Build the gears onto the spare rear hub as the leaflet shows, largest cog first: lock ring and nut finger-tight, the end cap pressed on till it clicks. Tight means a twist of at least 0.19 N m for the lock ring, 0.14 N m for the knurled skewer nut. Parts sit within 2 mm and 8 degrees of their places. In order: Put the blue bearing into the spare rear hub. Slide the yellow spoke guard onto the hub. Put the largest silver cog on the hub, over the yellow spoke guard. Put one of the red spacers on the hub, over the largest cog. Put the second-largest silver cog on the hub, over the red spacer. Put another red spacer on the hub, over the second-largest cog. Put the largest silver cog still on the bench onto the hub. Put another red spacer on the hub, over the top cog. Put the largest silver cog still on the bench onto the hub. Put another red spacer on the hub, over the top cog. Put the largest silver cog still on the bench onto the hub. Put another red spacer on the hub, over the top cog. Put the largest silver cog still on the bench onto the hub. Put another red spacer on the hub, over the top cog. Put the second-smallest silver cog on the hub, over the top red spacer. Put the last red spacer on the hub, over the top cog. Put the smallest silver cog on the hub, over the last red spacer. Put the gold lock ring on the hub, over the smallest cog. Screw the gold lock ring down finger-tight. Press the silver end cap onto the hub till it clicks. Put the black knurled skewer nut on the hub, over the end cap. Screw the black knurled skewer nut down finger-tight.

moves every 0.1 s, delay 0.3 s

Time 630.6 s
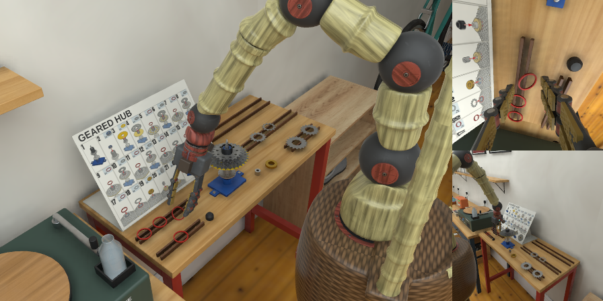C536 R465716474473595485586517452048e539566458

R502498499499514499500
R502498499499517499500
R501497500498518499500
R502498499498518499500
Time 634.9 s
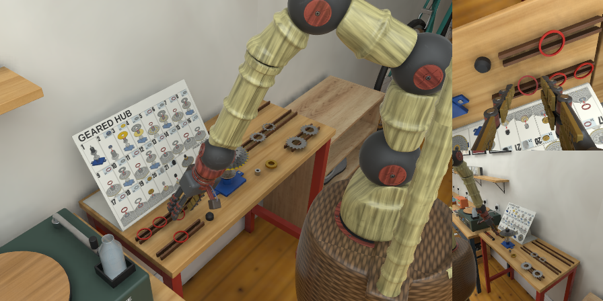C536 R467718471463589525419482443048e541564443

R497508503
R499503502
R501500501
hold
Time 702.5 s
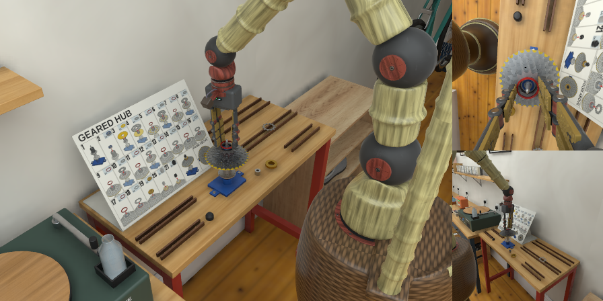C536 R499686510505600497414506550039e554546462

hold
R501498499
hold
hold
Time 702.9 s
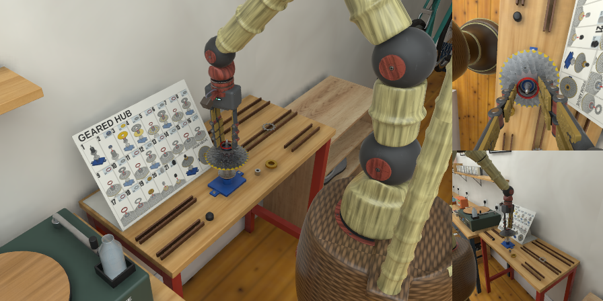C536 R499687510505600497414506550039e554546462

R500501500
R500503500
R500504500
R501502500501500500500
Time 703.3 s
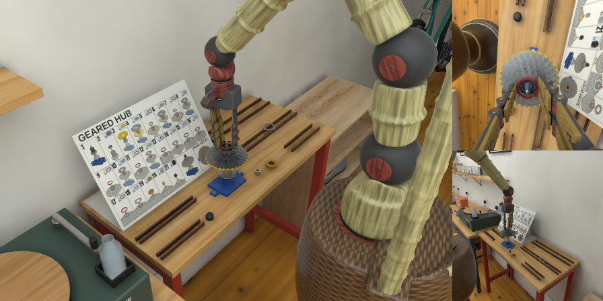C536 R499686509505600497414506550039e554546462

R502500499
R503499498
R503499499
R503500500
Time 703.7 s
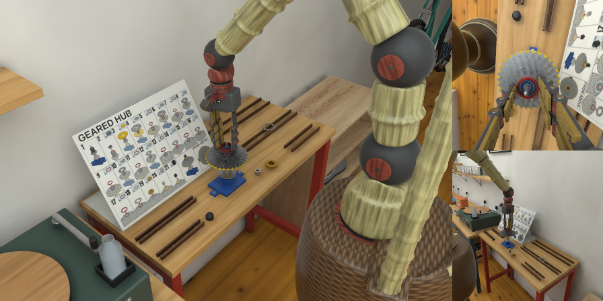C536 R498688510506600498414506550039e553547463

R502500500501500502500
R502501500502500503500
hold
R501500500
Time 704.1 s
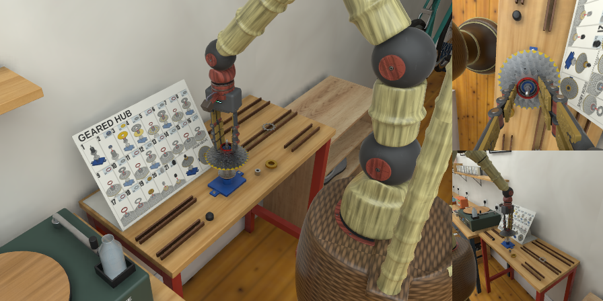C536 R499688509505600498414505550039e553547463

hold
R501500500500500500500
hold
hold
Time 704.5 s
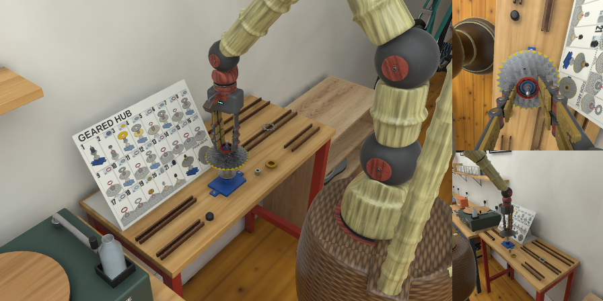C536 R499689509502600500414502551039e555546462

hold
R501499500501500501500
hold
R501499499501500501515
R501499499501500500511
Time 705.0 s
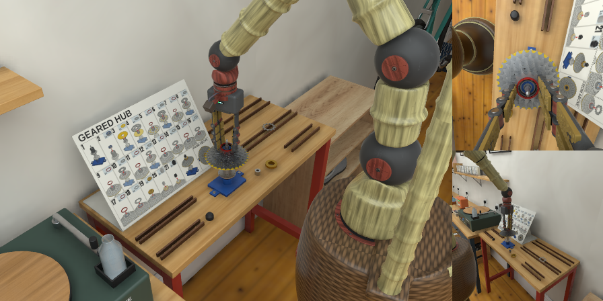C536 R499689509502600500414502551039e555546462

hold
hold
R501499500
hold
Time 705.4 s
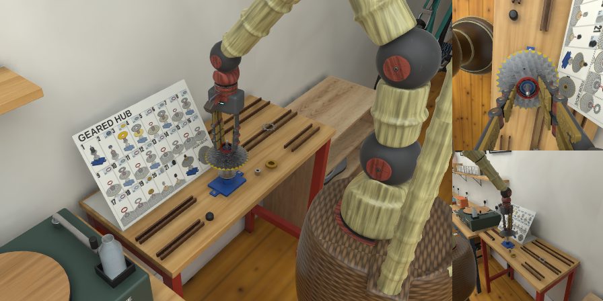C536 R499689509501600502414500551040e556546461

R501497500
R501490500
R501481501
R503474504
R507473510500501500518
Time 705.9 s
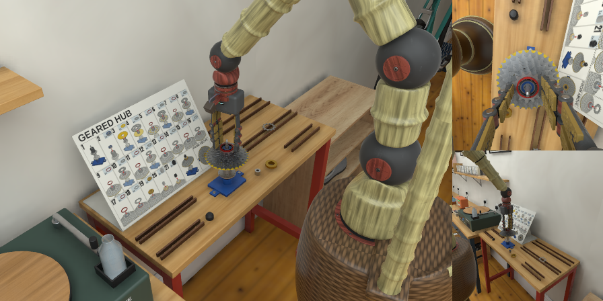C536 R499688509501600501414500551050e556546461

R513487523
R519504535499502500500
R523515542499503500500
R524518545500503500500
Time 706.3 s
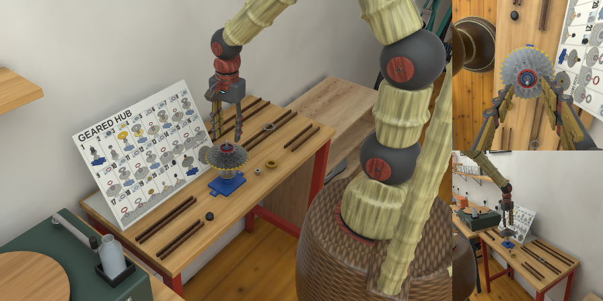C536 R500679511501600502414500551050e560543458

R525519545501503500500
R525519545501503500500
R526519544501503500500
R525519544501503500500
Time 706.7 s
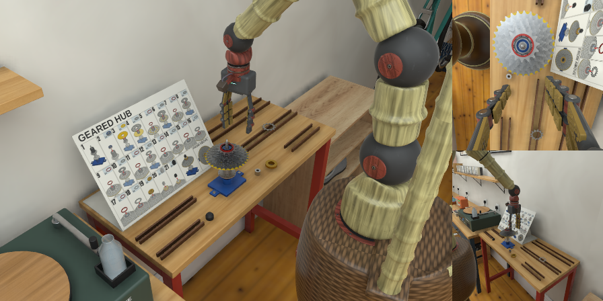C536 R509684528501600500416501554067e559546468

R525519544
R525519545501502500500
R525519545502503500500
R524519544502503500500
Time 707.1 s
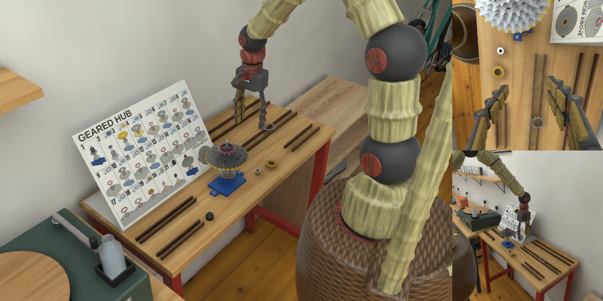C536 R519693548500600499418500558068e559553482

R524519544501503499500
R524519543501503499500
R520523535501502500500
R514526525502502500500
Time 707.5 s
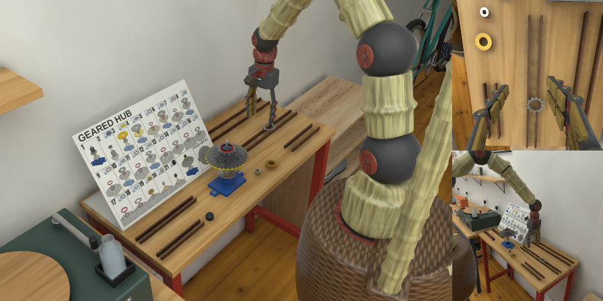C536 R530701568500600499420500561068e561562497

R507522513502501500500
R503515504
R501507500
hold
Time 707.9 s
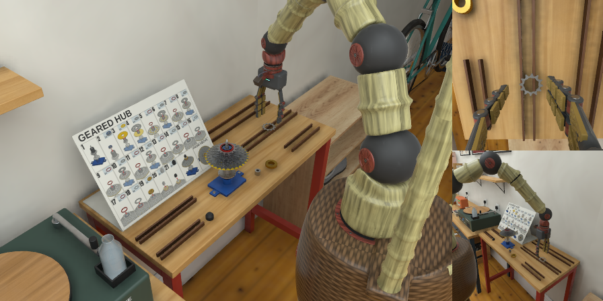C536 R538712584500600499423501564068e563572510

hold
hold
hold
R500498498
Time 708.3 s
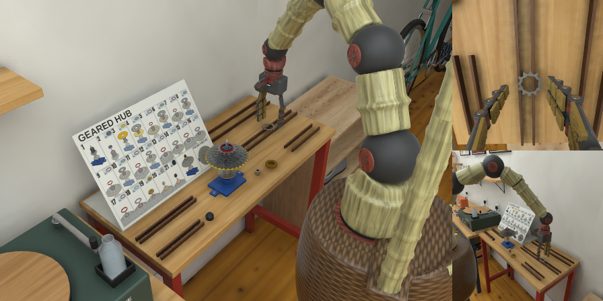C536 R539717585500600500423500564068e562575512

hold
hold
R500498499
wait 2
R500504498
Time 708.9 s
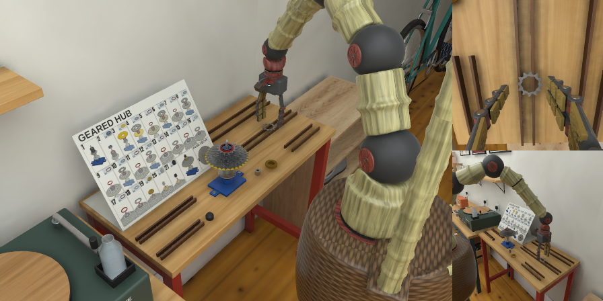C536 R539717585500600500423500564068e562575512

R500510498
R500512499
R500509499
R501504498
hold
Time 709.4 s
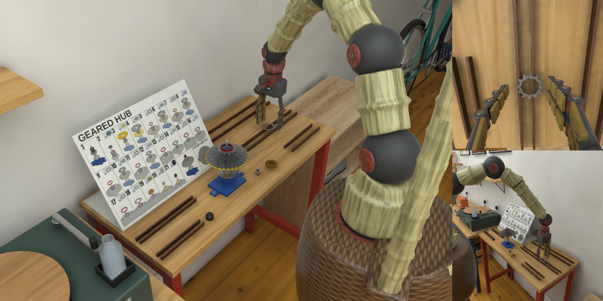C536 R539720585500600500423500564068e562577513

hold
hold
R500498499500500500471
hold
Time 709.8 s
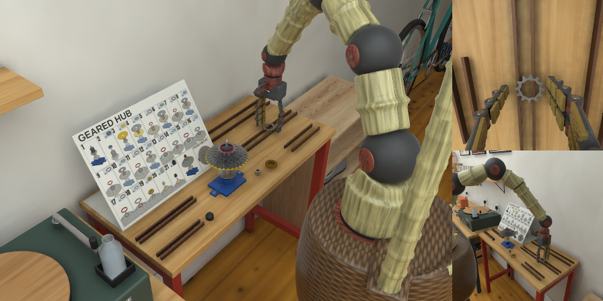C536 R539722585500600500423500564068e561578514

hold
hold
hold
hold
hold
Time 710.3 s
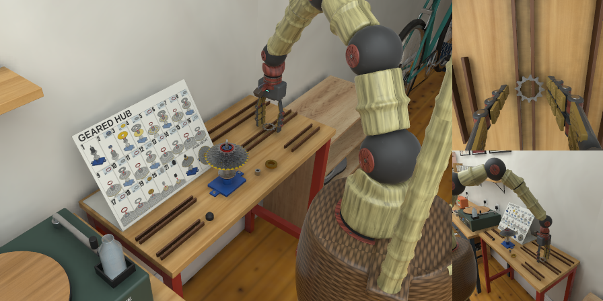C536 R539722585500600500423500564067e561578514

hold
hold
hold
R501494499
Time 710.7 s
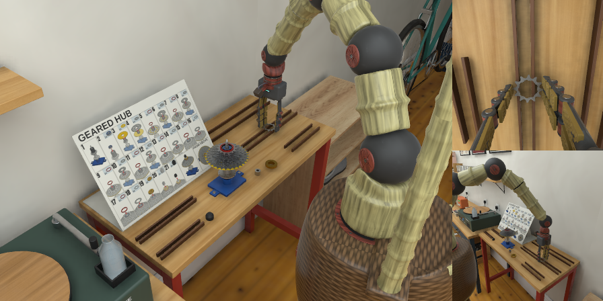C536 R539722585500600500423500564052e561578514

R501486499
R498475494
R493467485500499500500
R487465474500498500500
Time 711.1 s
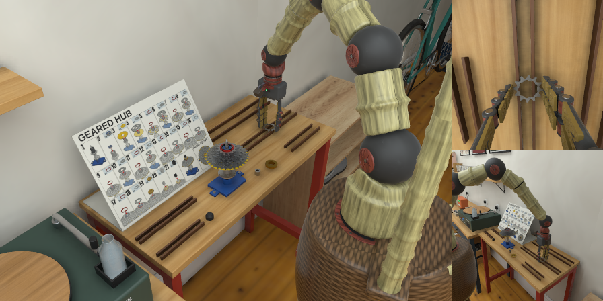C536 R539721585500600500423500564051e562578514

R482470463499498499500
R479475457499498499500
R477476456499497499500
R477476456499497500500
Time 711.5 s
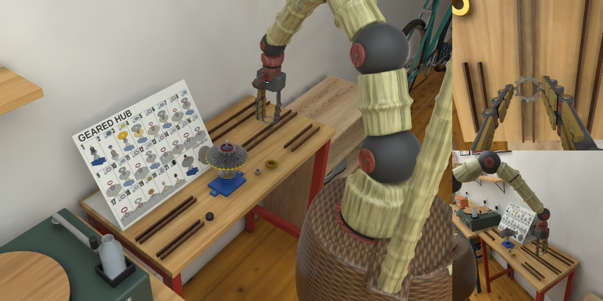C536 R536709579500600501422499562051e562569506

R478476456498497500500
R478476456
R477475456499498500500
R477476455499497499500
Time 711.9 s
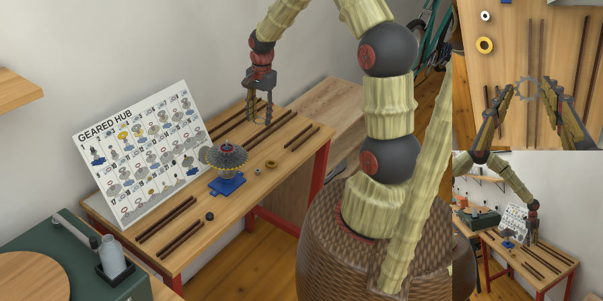C536 R526699561501600501420500560051e559559491

R477477455498497499500
R477478455498497500500
R477478455
R478479457499498500500
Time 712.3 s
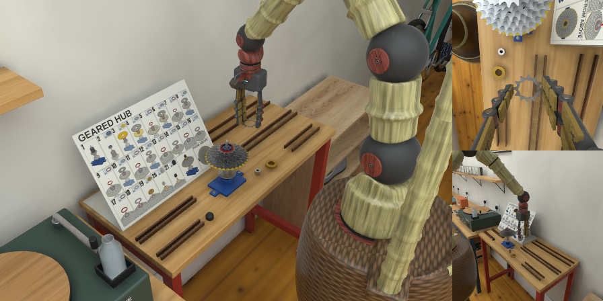C536 R516689542502600501417501556051e559551477

R481481461499498500500
R484486469498498500500
R489490479
R492495485499499500500
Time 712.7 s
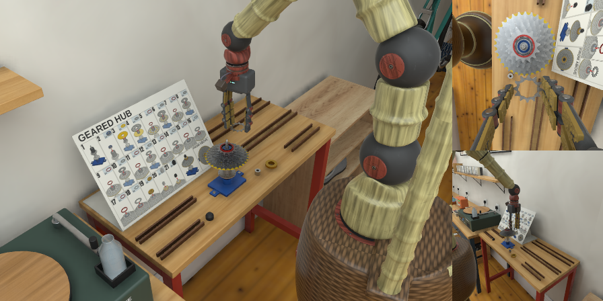C536 R506681523503600500416502554051e560545464

R493499485
R494507486500499500500
R497518491
R499523496
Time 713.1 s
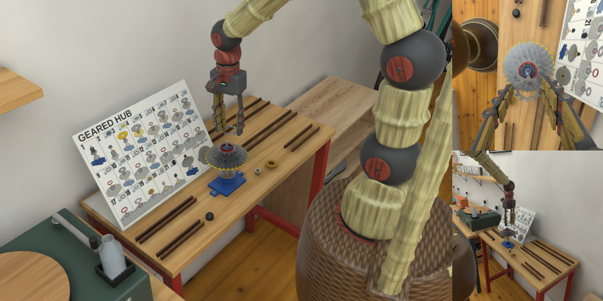C536 R501677513503600499414503552051e560543459

R500519499
R501511500
hold
hold
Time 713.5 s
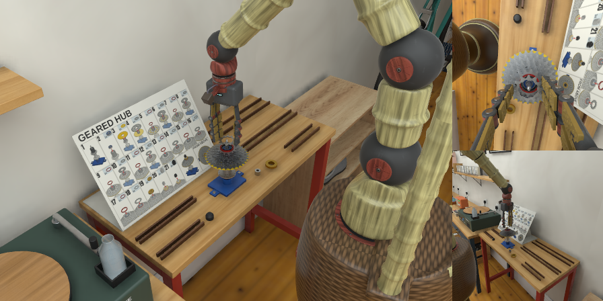C536 R499684509504600499414504551051e557545460

hold
Re493498506
hold
hold
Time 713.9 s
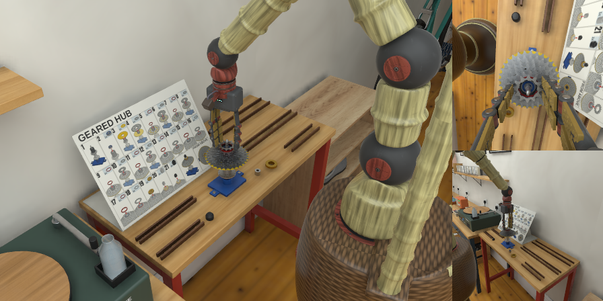C536 R499687509503600499414503551051e556546461

hold
hold
hold
R502499500
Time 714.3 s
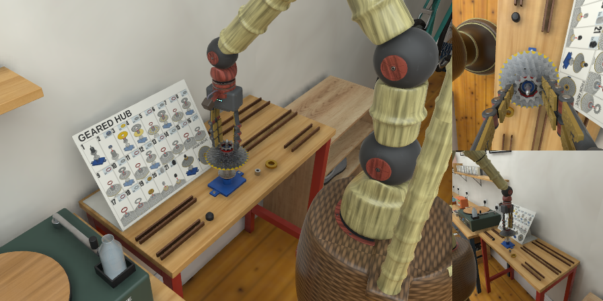C536 R499687509503600499414503551051e555546461

hold
hold
hold
R501501499
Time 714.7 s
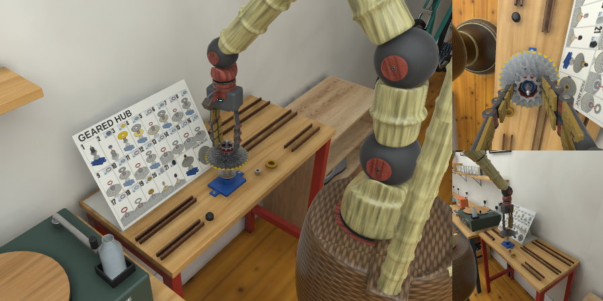C536 R499687509503600499414503551051e555546461

R500503500
R500503500
R500501500
R501500499
R502499498
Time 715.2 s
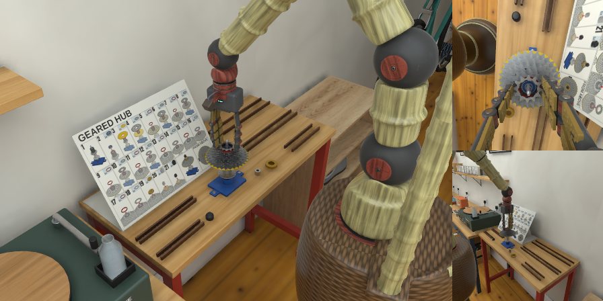C536 R499688509503600499414503551051e555546462

R503499498501499501500
R503499499
R502500499501500501500
R502500499501501502500
